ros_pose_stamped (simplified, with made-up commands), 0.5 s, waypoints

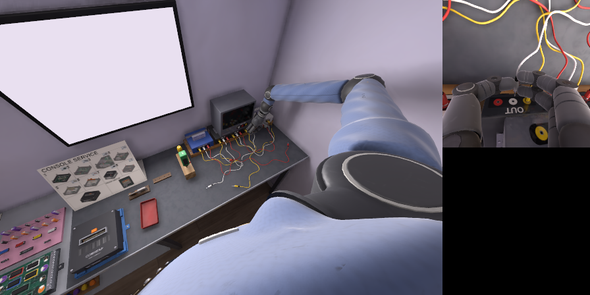R 719 -654 70, 8 17 -98, -5 98 17, 2, tips 0 -13 159, 15 10 161, -15 13 161. Base. Head -29 52. Camera 123 -47 926, 54 -29 -79, -48 -88 0
pose: {position: {x: 0.7192, y: -0.6543, z: 0.0701}, orientation: {x: -0.021, y: 0.995, z: 0.086, w: 0.042}}
gripper: {position: 0.0021}
thumb: {thumb_x: 0.0000, thumb_y: -0.0133, thumb_z: 0.1590}
index: {index_x: 0.0152, index_y: 0.0101, index_z: 0.1607}
middle: {middle_x: -0.0152, middle_y: 0.0126, middle_z: 0.1613}
base: {forward: 0.0000, left: 0.0000, turn_left: 0.000}
head: {pan: -0.499, tilt: 0.901}

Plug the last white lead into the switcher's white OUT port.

pose: {position: {x: 0.7259, y: -0.6555, z: 0.0705}, orientation: {x: -0.020, y: 0.995, z: 0.089, w: 0.043}}
gripper: {position: 0.0005}
thumb: {thumb_x: 0.0000, thumb_y: 0.0042, thumb_z: 0.1475}
index: {index_x: 0.0152, index_y: -0.0040, index_z: 0.1517}
middle: {middle_x: -0.0152, middle_y: -0.0044, middle_z: 0.1513}
base: {forward: 0.0001, left: 0.0000, turn_left: 0.000}
head: {pan: -0.501, tilt: 0.900}
